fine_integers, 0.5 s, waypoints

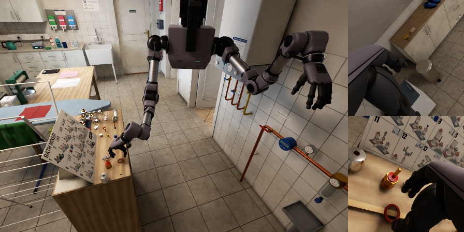R 504 -414 61, 0 0 -100, 1 -100 0, 51, tips 15 14 124, 23 80 126, 5 79 126, -11 40 66, -27 37 59. L 593 425 530, 0 0 -100, -100 0 0, 96, tips 15 12 123, 26 -105 124, 5 -106 125, -16 -106 122, -40 -102 103. Base. Camera 1186 -86 831, -83 0 -57, -2 100 3
50398,-41437,6095,-31412,-128,68,5110,1467,1353,12435,2346,7985,12571,500,7941,12558,-1127,3970,6592,-2700,3739,5924,59257,42475,52979,-22215,22214,-1,9600,1501,1199,12308,2592,-10543,12443,500,-10620,12530,-1612,-10633,12168,-3972,-10202,10318,0,0,0

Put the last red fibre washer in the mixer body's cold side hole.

50246,-41287,1538,-31413,-116,61,5113,1477,1314,12436,2359,7916,12572,500,7855,12554,-1148,3981,6536,-2734,3754,5894,59251,42478,52982,-22219,22208,-3,9600,1500,1194,12310,2592,-10540,12445,500,-10616,12531,-1612,-10632,12168,-3972,-10201,10319,21,5,-1
